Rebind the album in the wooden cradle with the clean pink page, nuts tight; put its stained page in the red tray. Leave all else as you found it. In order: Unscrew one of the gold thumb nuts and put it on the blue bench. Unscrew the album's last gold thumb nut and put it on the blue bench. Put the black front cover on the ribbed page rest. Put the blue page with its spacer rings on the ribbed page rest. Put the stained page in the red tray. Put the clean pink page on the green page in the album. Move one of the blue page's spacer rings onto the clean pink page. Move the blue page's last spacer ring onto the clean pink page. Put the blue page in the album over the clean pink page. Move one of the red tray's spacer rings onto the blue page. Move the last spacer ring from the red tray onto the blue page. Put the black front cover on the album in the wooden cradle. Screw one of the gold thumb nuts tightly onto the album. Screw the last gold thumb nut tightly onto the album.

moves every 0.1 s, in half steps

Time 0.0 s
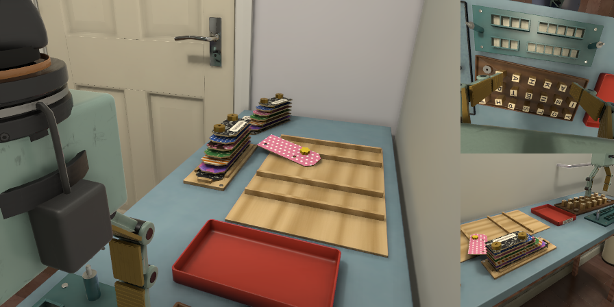C524 R473571295500600500535500594176e413390330

hold
R500498506
R503494516
R506484536
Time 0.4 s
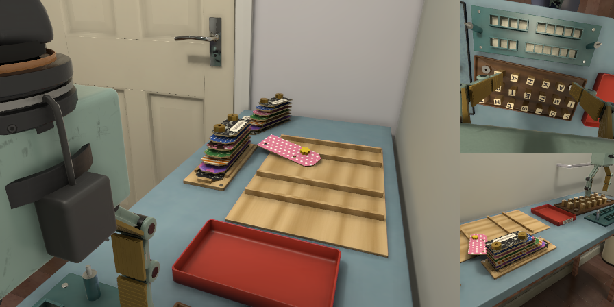C524 R473570296500600500535500594176e413390331

R511476556
R515466579
R521460596
R521452609
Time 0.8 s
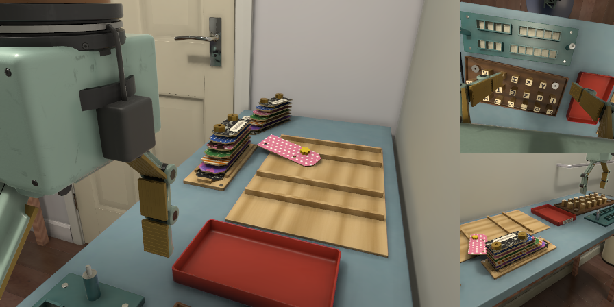C524 R477563314500600499535501594176e410386341

R521452614
R521454615
R524456617
R524458617
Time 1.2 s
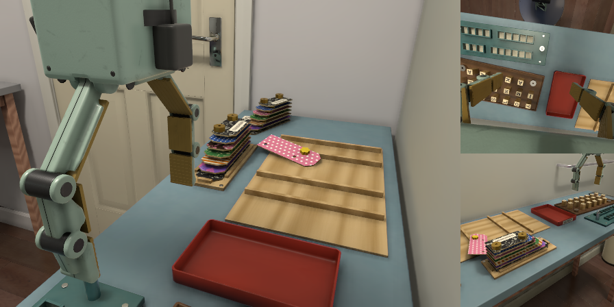C524 R481553338500600498535502594176e404381356

R524460617
R524466619506498500500
R523470621
R523474621
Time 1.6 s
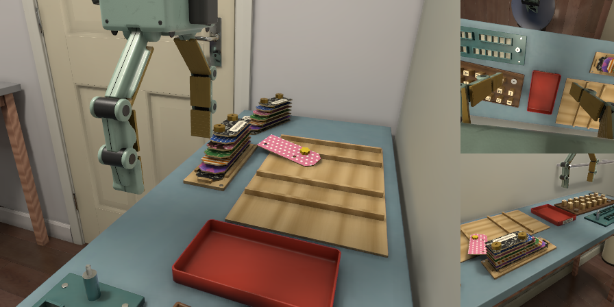C524 R485546362500600498534502594176e401379367

R523476621
R526480622
R524484625
R524488625
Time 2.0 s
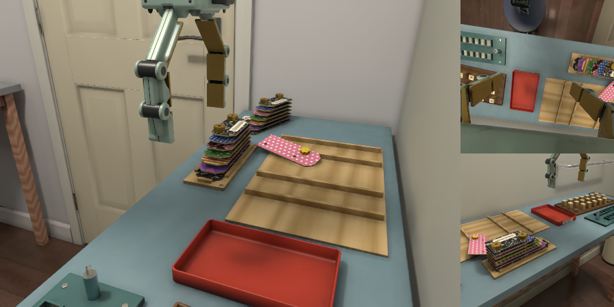C524 R490542387500600498534502594176e402379377

R522492611
R515496569
hold
hold
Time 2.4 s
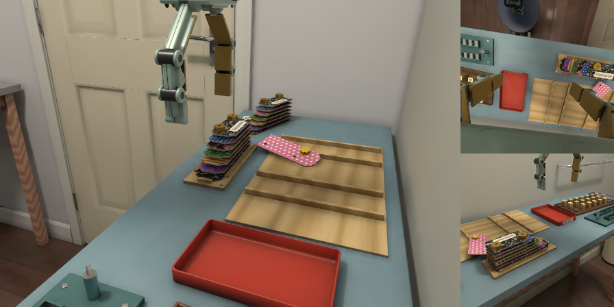C524 R492541399500600498534501594176e404380384

hold
hold
hold
R506504511500500500460
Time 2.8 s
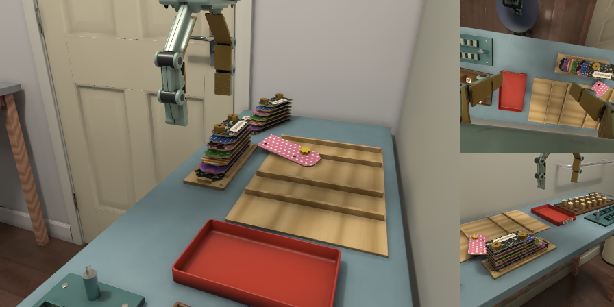C524 R492541399500600500534500594176e403380383

R512510521500500500460
R523518543500500500460
R531524559
R535530581500500500460
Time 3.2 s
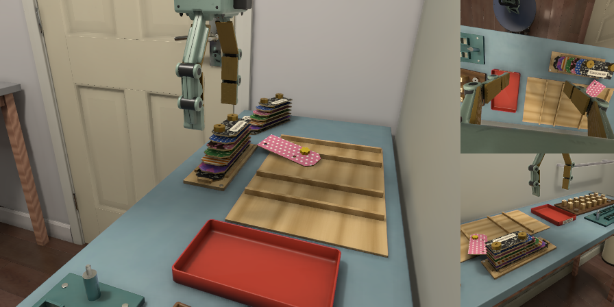C524 R496544407500600500534500594149e409383387

R533534594500498500460
R525534603502498499460
R516532607503500497460
R504528609
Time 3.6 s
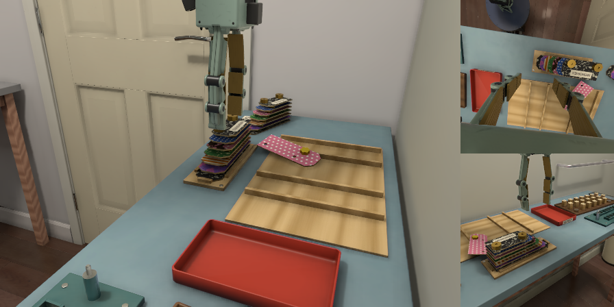C524 R502552430499600499534502594084e418389399

R493526608
R487524602
R481520591
R480516577
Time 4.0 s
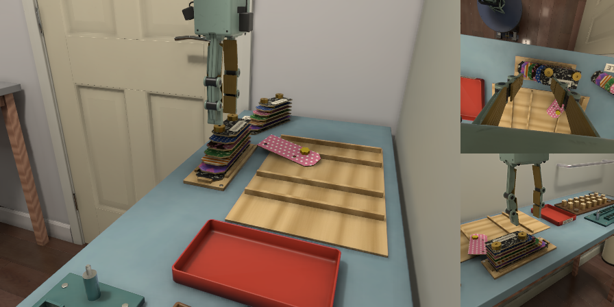C524 R499556450500600498534502594080e420393410

R485512560
R490508539
R493506523
R497502510
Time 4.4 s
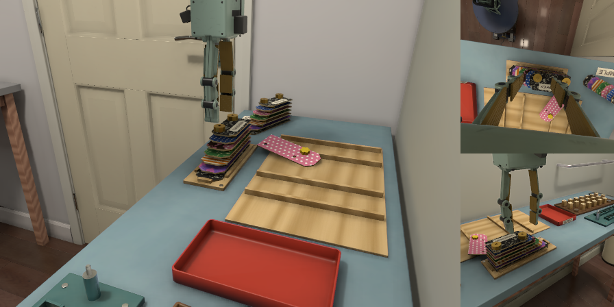C524 R497558458500600499534501594080e420395415

R499500503
hold
R500500500
hold
hold
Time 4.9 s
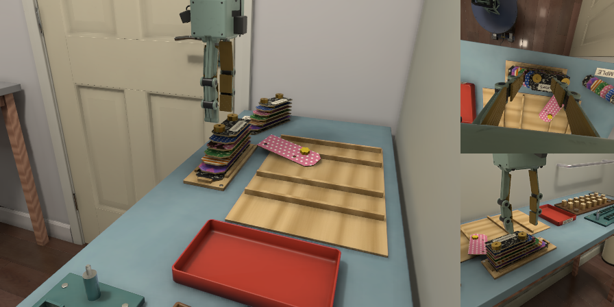C524 R497558458500600500534500594080e420395415

hold
R500500500500512500500
R500502500500528500500
R500504500500550500500
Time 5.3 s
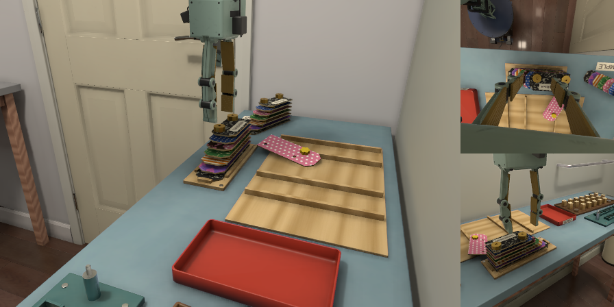C524 R497558458500600500546500589080e420395415

R500508500500566500500
R500508500500574500500
R500508500500574500500
R500506500500576500500
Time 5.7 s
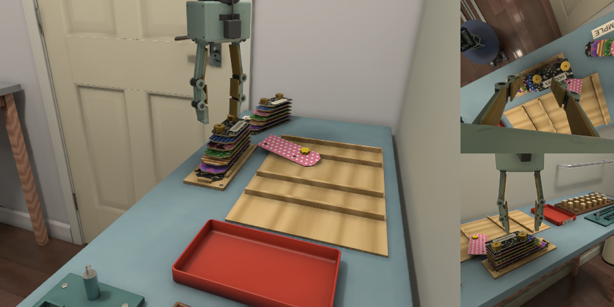C524 R497560458500600500580500559080e421395416

R500508500500576500500
R500508500500576500500
R500508500500574500500
R500506500500574500500
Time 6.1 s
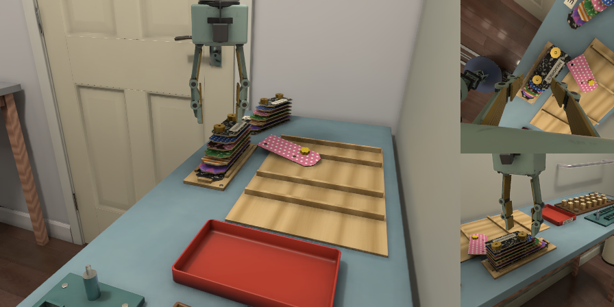C524 R497561458500600500600500509080e421396416

R498506501500574500500
R498506501500576500500
R500508500500574500500
R500508500500572500500
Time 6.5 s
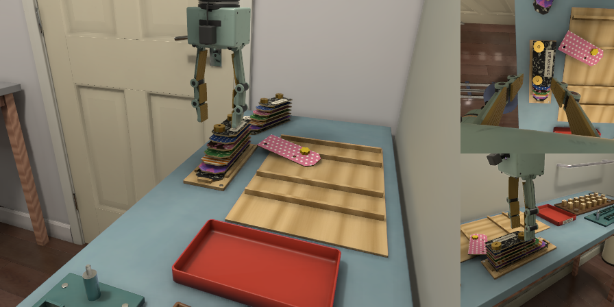C524 R497563458500600500587500451080e422396417

R499508498500564500500
R499504498500548500500
R500502500500530500500
R501502502500514500500
